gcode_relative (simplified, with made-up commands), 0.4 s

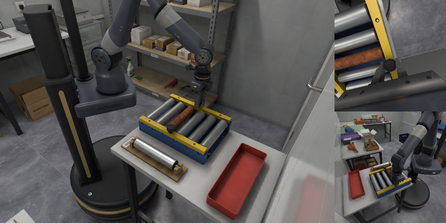R 391 -312 873, 0 -1 -100, 85 53 0, 30. Base. Camera -48 -989 1430, 31 73 -61, 93 -38 1

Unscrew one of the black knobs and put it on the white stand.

G91 G1 X0.0 Y0.1 Z-1.0 A0.0 B0.0 C0.0 S40.9
